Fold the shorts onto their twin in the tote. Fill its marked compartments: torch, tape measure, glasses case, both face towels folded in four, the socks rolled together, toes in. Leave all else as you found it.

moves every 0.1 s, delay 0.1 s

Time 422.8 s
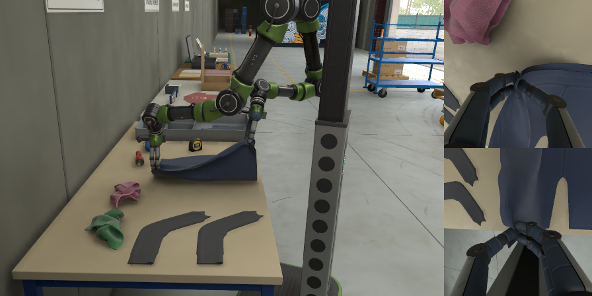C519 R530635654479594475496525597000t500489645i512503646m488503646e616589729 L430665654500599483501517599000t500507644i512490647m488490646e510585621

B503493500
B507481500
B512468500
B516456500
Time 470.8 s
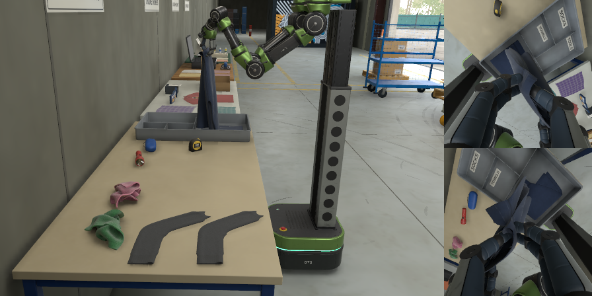C519 R481562854497599485575512565000t500483643i512499644m488500646e548578881 L481563823498599515425489565000t500514643i512499644m488500647e547578795

R492508516501503498500 L491507515
R490511521502504497500 L489511520498501498500
R491515524503505497500 L491515523497501497500
R494518523503506496500 L494518523497502497500
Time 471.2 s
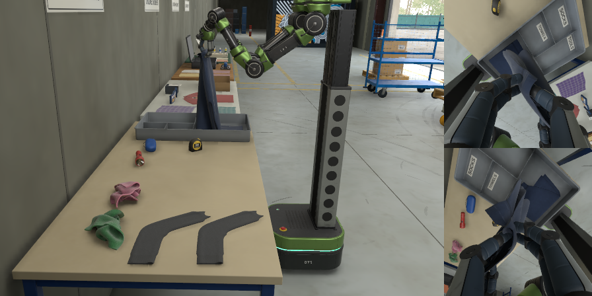C519 R478565859499599487578509562000t500483643i512499644m488500646e548578884 L478565827500599513425491565000t500514643i512499644m488500647e547577797

R500520519503506496500 L500520518497502497500
R506520514503505497500 L506521513498502498500
R513519509 L513520508
R519517505502502499500 L519518505499501499500
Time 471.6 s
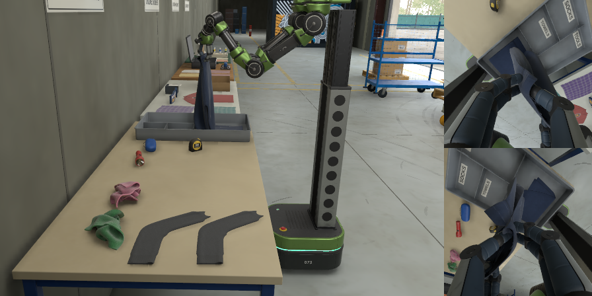C519 R478572865503599490582504558000t500483643i512499644m488500646e549580886 L478572834503599510426496567000t500514643i512499644m488500647e548578801

R522516503 L522516502
R524515502501500499500 L525515501499501499500
R526514501 L526515500499502500500
R527513500500498500500 L527514499
